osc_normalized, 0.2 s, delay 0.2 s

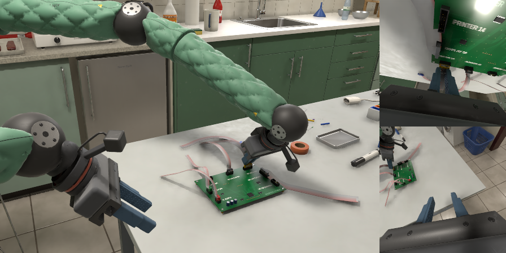R 764 -274 166, 66 24 -71, 34 -94 0, 41. L 963 133 42, -34 50 -80, -83 -55 1, 12. Camera 882 -697 536, -10 90 -43, 99 11 1

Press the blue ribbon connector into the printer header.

[-0.015, 0.003, 0.012, 0.000, 0.000, 0.000, 0.26, -0.014, 0.004, 0.014, 0.000, 0.000, 0.000, 0.79]
